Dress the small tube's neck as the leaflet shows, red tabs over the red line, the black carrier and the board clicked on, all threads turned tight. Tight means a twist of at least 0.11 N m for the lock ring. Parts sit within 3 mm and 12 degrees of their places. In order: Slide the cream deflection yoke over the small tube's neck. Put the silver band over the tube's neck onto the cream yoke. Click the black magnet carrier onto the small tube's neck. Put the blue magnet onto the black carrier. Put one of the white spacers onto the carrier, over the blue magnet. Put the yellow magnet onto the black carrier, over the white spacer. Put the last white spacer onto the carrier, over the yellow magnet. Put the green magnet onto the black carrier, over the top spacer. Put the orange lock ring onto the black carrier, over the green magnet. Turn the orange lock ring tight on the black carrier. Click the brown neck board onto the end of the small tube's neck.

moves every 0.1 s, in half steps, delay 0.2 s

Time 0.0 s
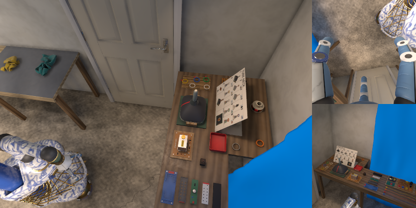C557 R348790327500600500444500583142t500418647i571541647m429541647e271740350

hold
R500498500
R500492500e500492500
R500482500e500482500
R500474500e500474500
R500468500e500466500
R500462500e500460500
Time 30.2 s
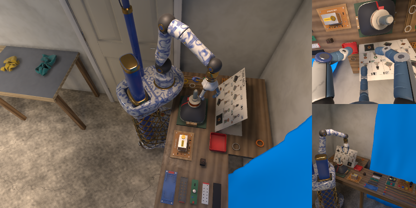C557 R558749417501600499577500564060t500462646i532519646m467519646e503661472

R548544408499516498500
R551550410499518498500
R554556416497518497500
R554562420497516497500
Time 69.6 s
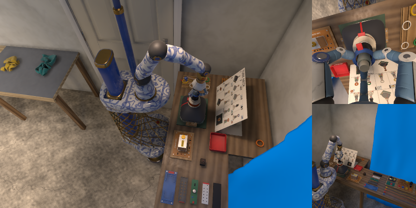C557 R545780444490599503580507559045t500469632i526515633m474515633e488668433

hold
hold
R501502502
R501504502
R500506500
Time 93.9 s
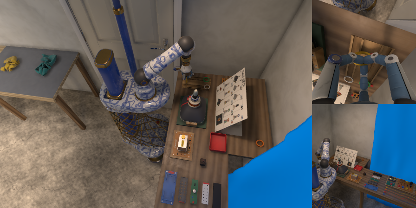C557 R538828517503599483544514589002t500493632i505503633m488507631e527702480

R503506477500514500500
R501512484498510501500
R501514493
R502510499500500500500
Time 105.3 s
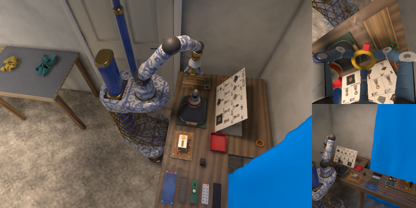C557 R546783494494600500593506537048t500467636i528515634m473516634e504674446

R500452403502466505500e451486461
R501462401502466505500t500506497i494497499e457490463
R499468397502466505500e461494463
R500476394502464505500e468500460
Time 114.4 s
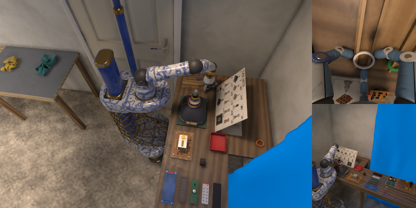C557 R581842501500600499552500586052t500466635i529517635m470517634e540725456

Rt500506498i496498498
Rt500505498i496498498
Rt500502499i496498499
Ri498499500
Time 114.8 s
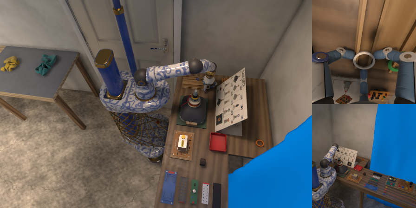C557 R581842501500600499552500586047t500470633i527516633m470517635e540725456

Ri500499500
Rt500497501i499499499m502499499
Rt500499500i496497498m505498498
Rt500502499i493495496m508496497
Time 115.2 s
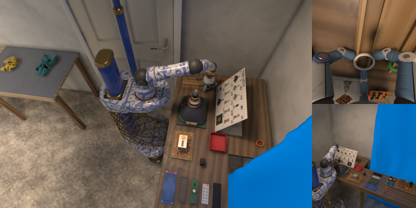C557 R581842501500600499552500586046t500471633i525515633m470517635e540725456

Rt500504498i492495496m508496497
R499496498t500504499
R500484500
R500472500
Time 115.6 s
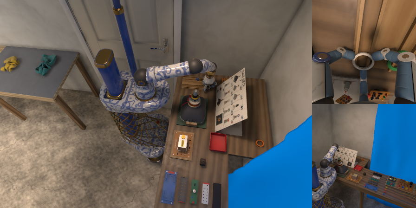C557 R581842501500600499552500586043t500470633i524514632m473514633e540725456

R500464500
R500466500i495497498
R500480500
hold
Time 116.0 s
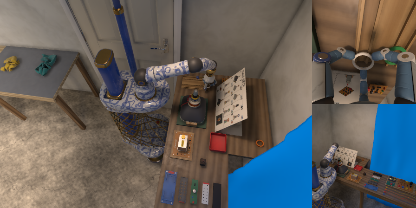C557 R581836501501600500552500586042t500470633i523513631m473515633e539722455

hold
R500470496
R496436491501500502500
R489412481500502504500
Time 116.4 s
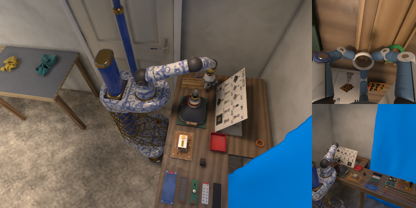C557 R581834501500600499552500586042t500470633i523513632m473515633e539720455

R482404471e469436461
R476400462499500503500e461432454
R470402454500500504500
R466408450498500505500
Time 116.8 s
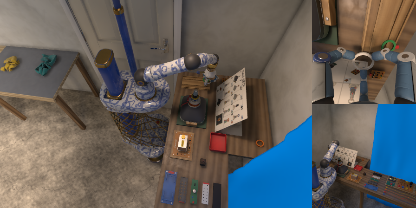C557 R578815496499600500552501585042t500470633i523513632m473515633e534708449

R463412444498500505500
R462412441
R460416437500500504500
R460420437499500507500
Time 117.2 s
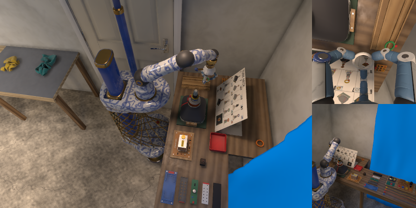C557 R571795485497600499552503585042t500470633i523513632m473515633e523693440

R459422435e432454463
R458424431498500505500
R456426428498500505500
R453430427498500505500
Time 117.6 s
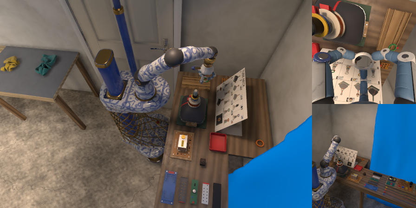C557 R562777472494600499552504585042t500470633i523513632m473515633e507680432

R452436425499500507500
R451454421499500507500
R452478425499502507500
R465518443499502507500
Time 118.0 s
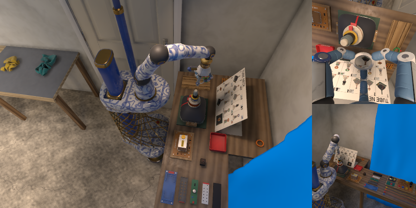C557 R552763456491600498552506585042t500470633i523513632m473515633e490671429

R480552465e507514473
R491570484500500504500t500504498i494498498m505496498
R496572495
R500566500
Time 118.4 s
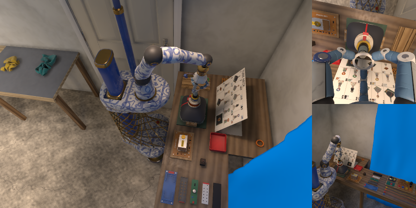C557 R545769445488599498553508585042t500470633i523513632m473515633e483669426

R500554500
R500532500
hold
hold
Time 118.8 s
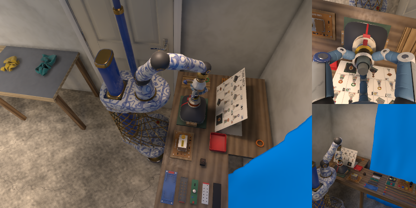C557 R545782445486599498553509585042t500470633i523514632m472514634e490674421

hold
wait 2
Ri496497498m507498497
R500502500502500499500
R500506500
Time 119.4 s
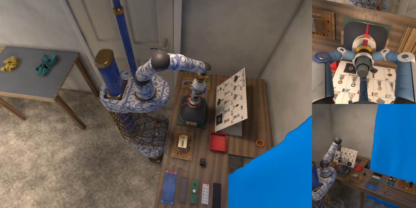C557 R545783445487599498553509585042t500470633i523514632m472514634e491675421

R500506500
R500504500
R498504501499498498500
R496502500
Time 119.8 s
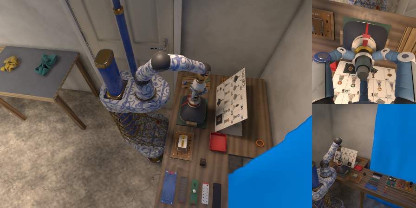C557 R545784445487599499553508585042t500471633i524513632m473515633e491675421

R496502500
R498504501
R500506500501500497500
R500508500500500496500
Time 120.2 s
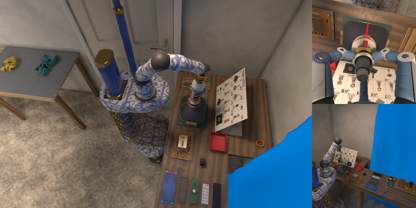C557 R544784445488599498552508585042t500471633i524513632m473515633e491675421

R500508500498500492500
R500508500500500491500
R498508501500500491500m505496498
R500508500498500490500
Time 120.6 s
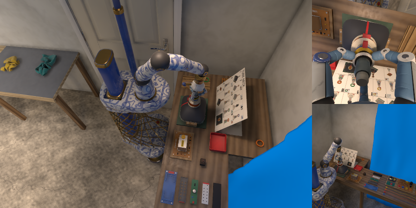C557 R544786445492600498552506585042t500471633i524513632m473515633e490674421

R500510500498500490500
R498508501500500491500t500503499i496498499m504498499
R499506498t500501500i499499500m502499500
R500502500499500498500t500499500i501500500m500501500
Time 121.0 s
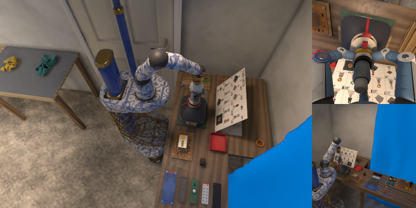C557 R545788445499600497553503585042t500471633i523513632m473514633e488673423

Rt500498500i501500500m499501500
Rt500498500i502501500m498501500
Rt500498501m498501501
Rt500498501i502501500m498501501
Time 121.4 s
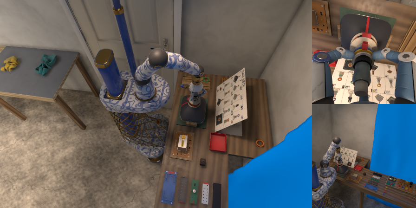C557 R545789445501600497553502585045t500469633i525514632m472515634e488672424

hold
Ri501501500m498501501
hold
Ri501501501
R500494500t500499502i503502504m499501502
R500472500t500497503i504502504
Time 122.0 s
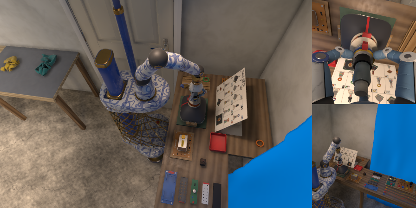C557 R545789445501600497553502585050t500467634i527515632m469517635e488672424

R499446498i503502504m500501502e465482510
R499426498e455478516
R500414500500502500500e451474527
R503408507500512500500e454474539
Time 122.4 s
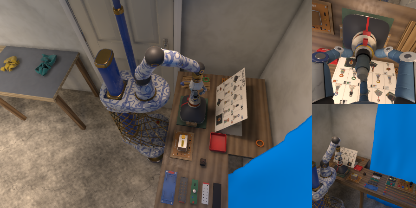C557 R544781445501600497553502585056t500464637i531518637m468518637e484670425

R510414517500524500500e468478545
R521444541503534501500
R533478566503542501500
R541514580502544499500
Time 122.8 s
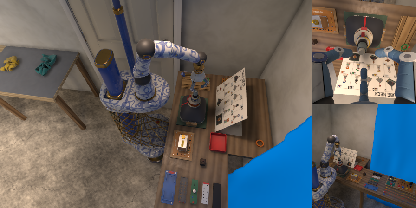C557 R546762448501600497563502578056t500464637i531518638m469518637e474664433

R544540587502542499500
R544554587502538499500
R542562586502536499500e593540510
R540568583501532497500e590544518
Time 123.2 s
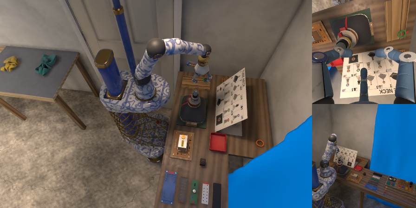C557 R555767465500600498584501555056t500464637i531518638m469518638e486667436

R539570581501530497500
R539570581503528497500
R538570577503528497500
R537572576502528499500
